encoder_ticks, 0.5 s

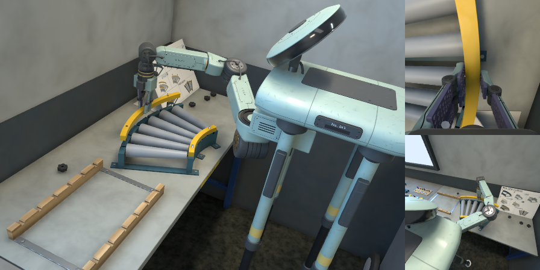R joints 61 110 -84 93 -69 95 123, 735 -105 924, 0 0 -100, 100 1 0, 23. Torso joints 579. Base. Camera 33 1082 1668, 28 -80 -53, -90 -41 14
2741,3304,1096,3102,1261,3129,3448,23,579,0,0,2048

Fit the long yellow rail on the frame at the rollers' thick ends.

2740,3301,1088,3107,1255,3124,3453,12,579,0,0,2048
